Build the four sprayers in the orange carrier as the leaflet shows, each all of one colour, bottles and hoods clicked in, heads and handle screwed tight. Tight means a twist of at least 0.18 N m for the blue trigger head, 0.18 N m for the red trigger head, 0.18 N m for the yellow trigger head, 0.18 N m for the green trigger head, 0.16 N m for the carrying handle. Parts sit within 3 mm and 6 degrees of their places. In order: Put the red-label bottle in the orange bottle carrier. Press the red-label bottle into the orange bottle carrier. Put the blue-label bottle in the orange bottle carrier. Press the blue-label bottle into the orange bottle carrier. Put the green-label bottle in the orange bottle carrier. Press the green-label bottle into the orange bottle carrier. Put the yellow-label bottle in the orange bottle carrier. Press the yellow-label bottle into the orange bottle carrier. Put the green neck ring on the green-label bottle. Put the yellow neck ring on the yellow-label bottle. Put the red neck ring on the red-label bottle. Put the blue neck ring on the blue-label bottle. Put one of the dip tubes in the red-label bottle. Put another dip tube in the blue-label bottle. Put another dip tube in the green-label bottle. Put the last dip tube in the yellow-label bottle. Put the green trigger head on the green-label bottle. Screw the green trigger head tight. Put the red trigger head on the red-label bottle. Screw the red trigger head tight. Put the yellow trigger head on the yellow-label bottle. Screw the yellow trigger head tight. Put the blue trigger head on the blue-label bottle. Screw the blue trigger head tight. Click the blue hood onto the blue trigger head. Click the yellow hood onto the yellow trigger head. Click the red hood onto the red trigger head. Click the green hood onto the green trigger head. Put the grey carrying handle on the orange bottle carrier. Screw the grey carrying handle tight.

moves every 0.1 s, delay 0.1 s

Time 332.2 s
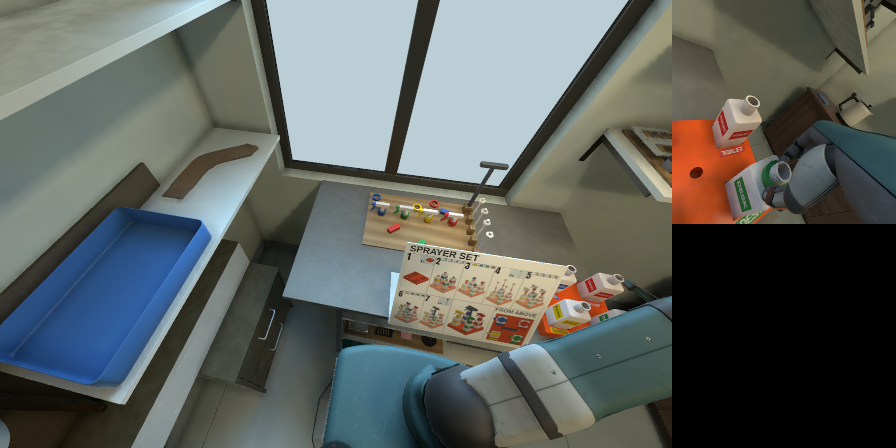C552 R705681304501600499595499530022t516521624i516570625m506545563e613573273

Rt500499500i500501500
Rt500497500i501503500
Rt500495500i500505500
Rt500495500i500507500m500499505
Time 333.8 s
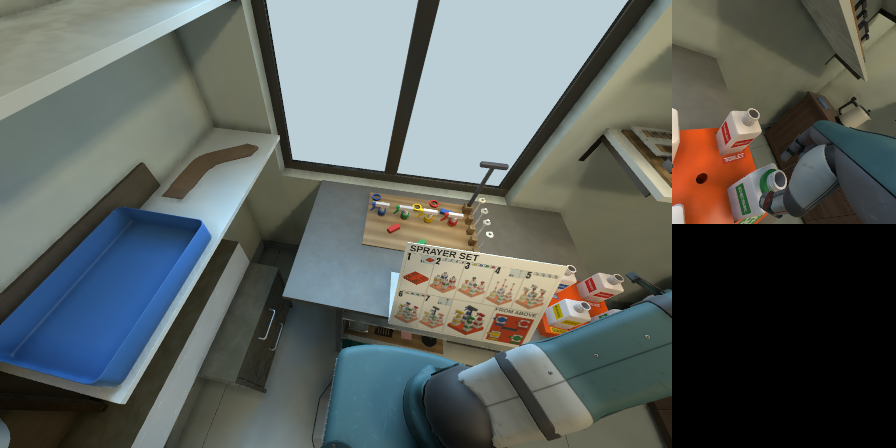C552 R702674308501600499594499533034t515514624i515580626m506544574e609568274

R463491541500491501500
R462492543500491501500
R462492544500491501500
R462492544500490500500
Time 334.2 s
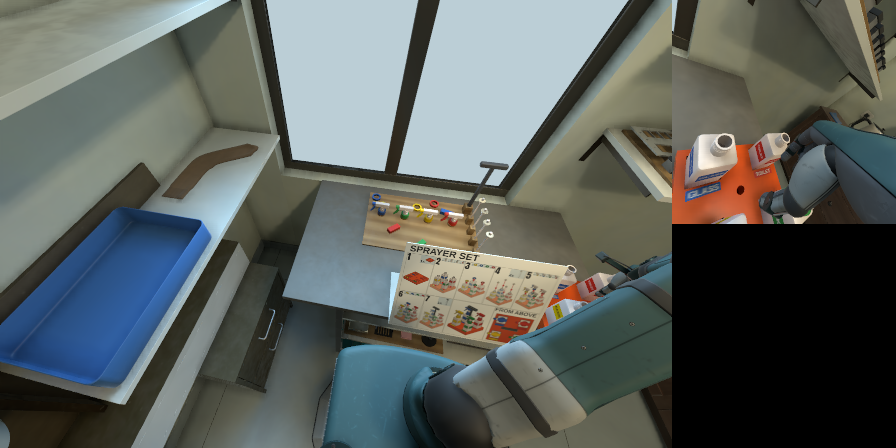C552 R688671324501600500590499544034t515514624i515580626m506544574e602562279

R461493544500490500500
R461494544500490501500
R461496544500490501500
R461496545500490500500
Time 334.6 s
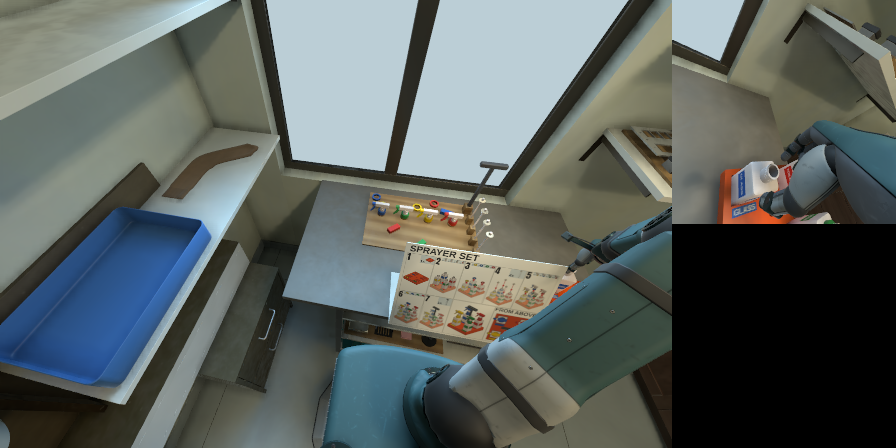C552 R672668342501600500582499557034t515514624i515580626m506544574e594558285

R461497545500490500500
R461498545500490500500
R461499545500490500500
R460499544500490501500
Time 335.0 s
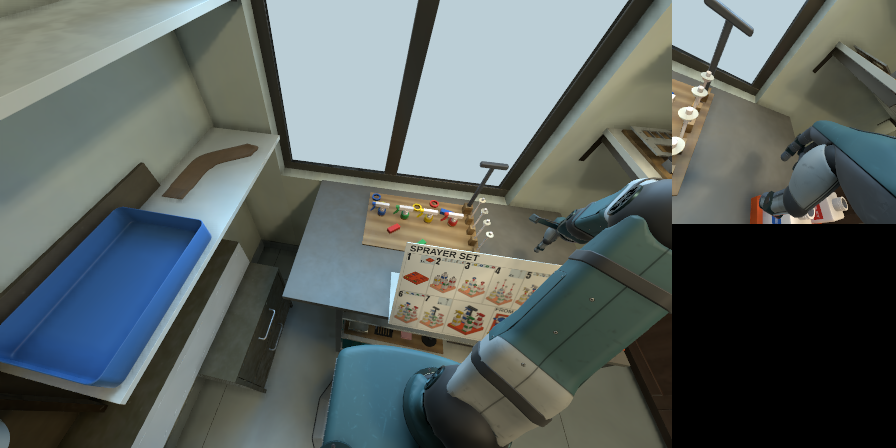C552 R656666360501600500573499569034t515514624i515580626m506544574e588557292

R460500544500490501500
R460500544500490500500
R461500544501490500500
R460499544501490500500
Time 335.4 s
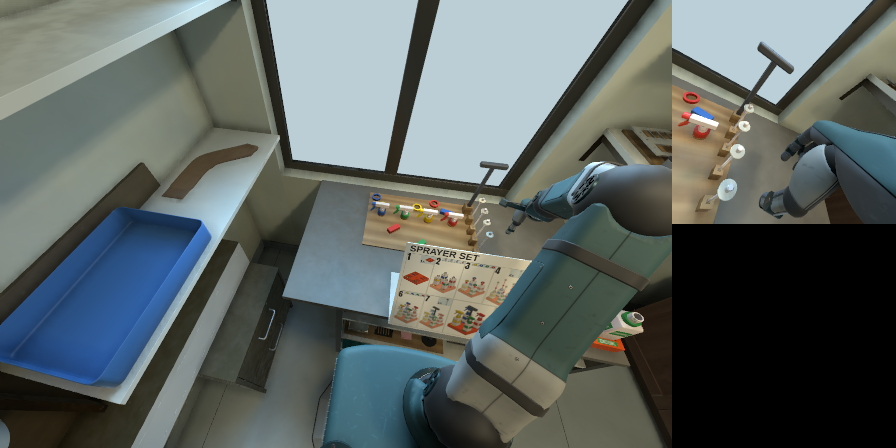C552 R640666378500600500562500579034t515514624i515580626m506544574e582558299

R460500544500490500500
R460501544500490500500
R461504543500491500500
R461506543501491500500
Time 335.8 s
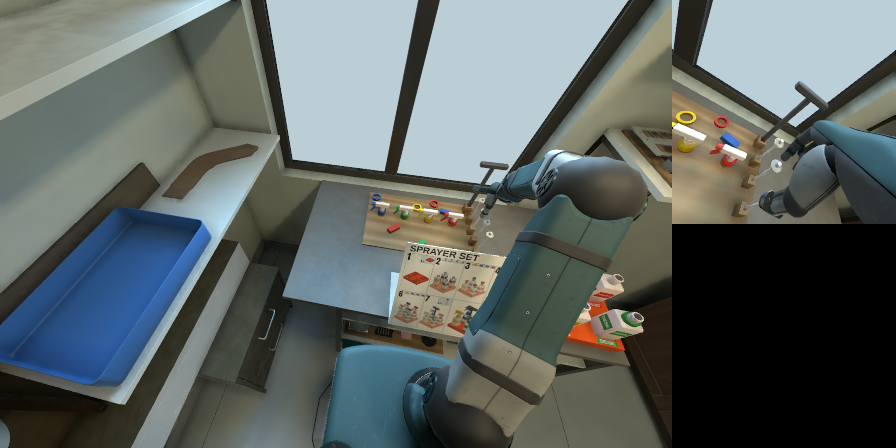C552 R625666396501600500550500587034t515514624i515580626m506544574e577562307

R461510542501492500500
R461515541500492501500
R463521540500493500500
R465526538501493500500
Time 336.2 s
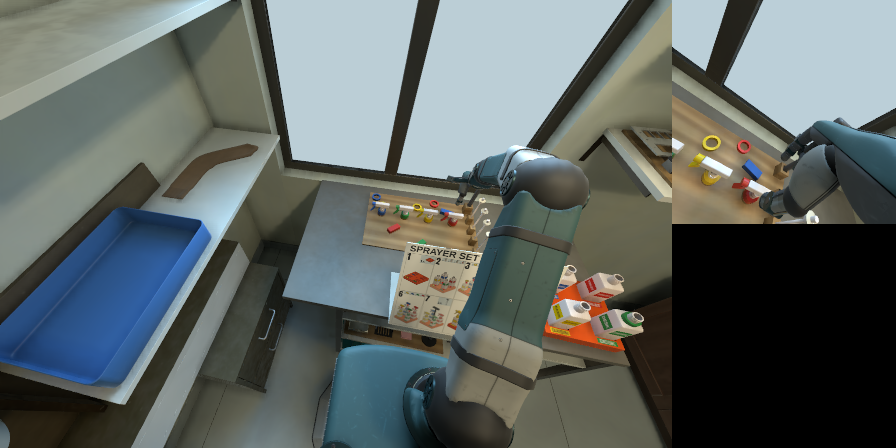C552 R609670413500600500538500592034t515514624i515580626m506544574e572570317

R468533535501494500500
R471538531501495500500
R474542528501495500500
R477541525501495500500
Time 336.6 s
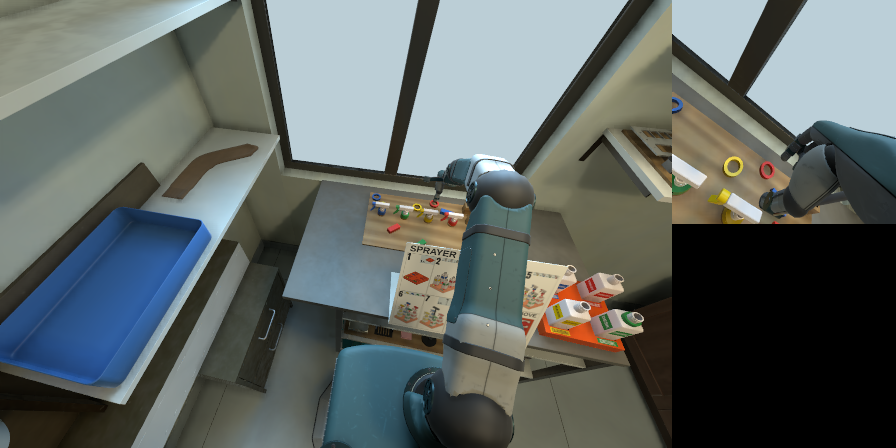C552 R596684428500600500530501596034t515514624i515580626m506544574e568586327

R483535519
R490527512501498500500
R496515505
hold
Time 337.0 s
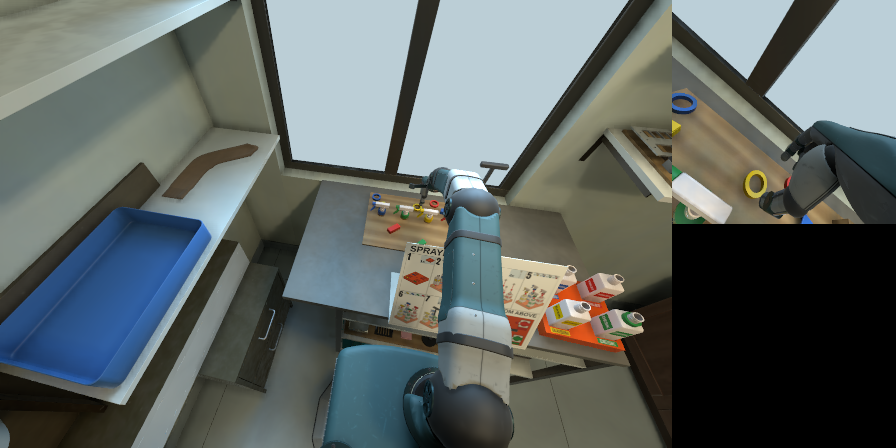C552 R588698436500600500525500597034t515514624i515580626m506544574e566602333

R500500500
hold
R500502500
R500509500
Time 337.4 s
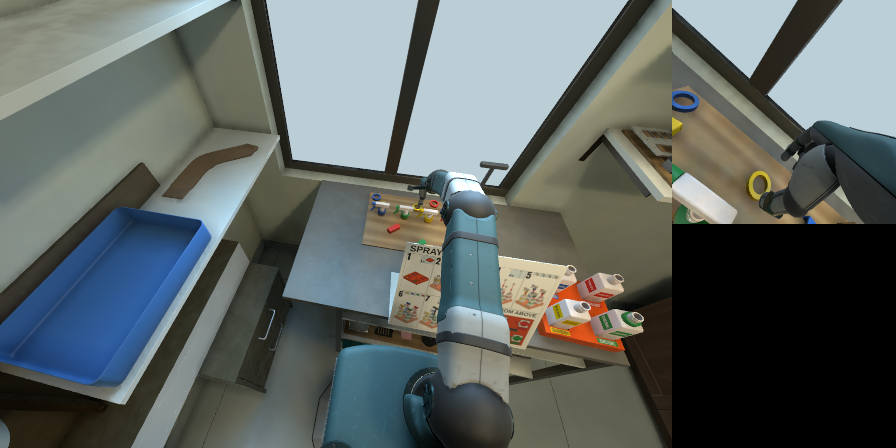C552 R588700436500600500524500597034t515514624i515580626m506544574e566603333

R500517500
R500522500
R500523499
R500518500
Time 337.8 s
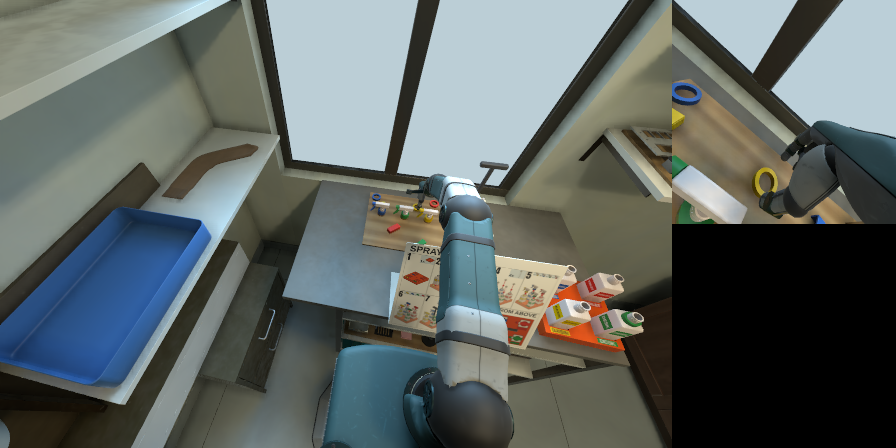C552 R588706436500600500524500597034t515514624i515580626m506544574e566608334

R500513500
R500507500
hold
hold
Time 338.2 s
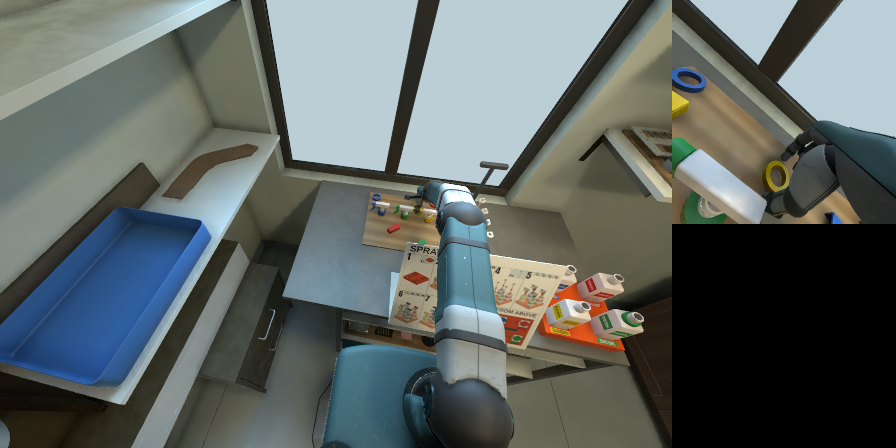C552 R588712436500600500524500597034t515514624i515580626m506544574e566613334

Rt500505500i500495500
hold
Rt500505500i500495500
Rt500504500i500494500
Rt500504500i500494500
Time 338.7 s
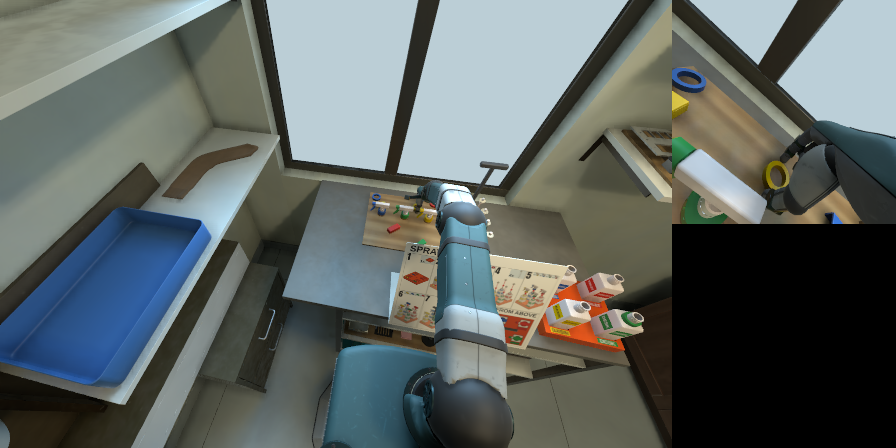C552 R588712436500600500524500597027t516518624i515576626m506544574e566613335

Rt500504500i500494500
Rt500501500
Rt499503499i500495499
Rt500508499i501491498m500500498
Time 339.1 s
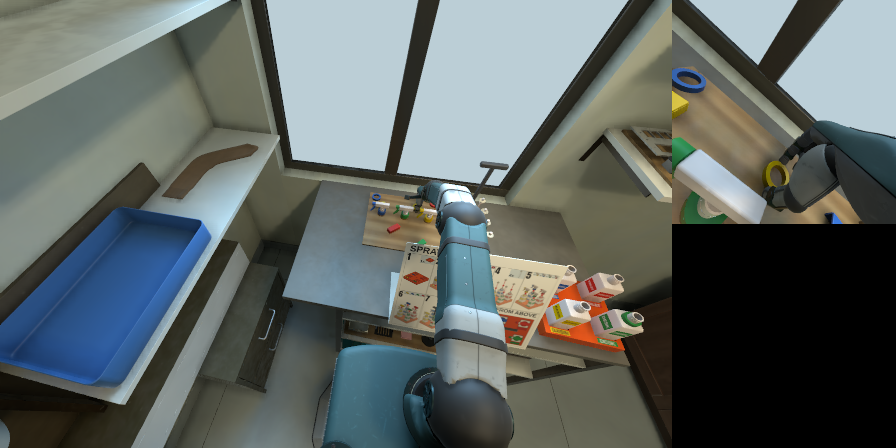C552 R588712436500600500524500597023t516520625i515571626m506544574e566613335

Rt500511498i501489497m500500497
Rt501511498m500500497
Rt501512498i501489498m500500497
Rm500500497
